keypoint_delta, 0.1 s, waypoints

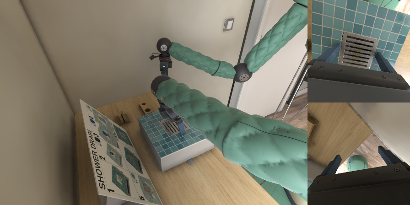R 39 491 946, 0 100 0, 19 0 98, 110. L 59 502 533, 23 97 11, 40 1 -92, 107. Base. Camera 611, -4 58 81, 100 7 0

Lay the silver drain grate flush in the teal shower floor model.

R500500501500500499500500499 L500495499501501497497500505 B500500500
